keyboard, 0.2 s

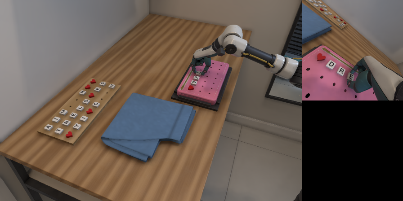R 222 652 964, -3 100 0, -91 -2 41, 11, tips 14 29 124, 15 64 125, 6 45 63, -10 43 56, -22 42 51. Base. Camera 710, 0 65 76, 100 0 0

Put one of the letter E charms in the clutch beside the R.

> z2 thumb -1 -6 1 index 0 6 1
